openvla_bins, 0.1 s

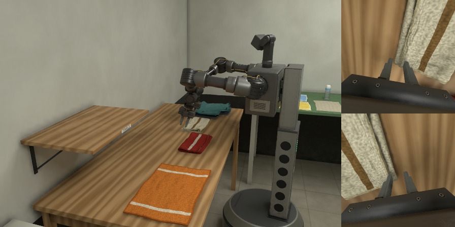R 156 9 2305, -23 89 39, -90 -34 26, 30. L 93 77 2094, -23 89 39, 90 34 -26, 30. Base. Camera 765, -2 -95 -31

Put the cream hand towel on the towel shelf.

128 121 126 128 128 128 71 129 121 126 128 128 128 68 128 128 128
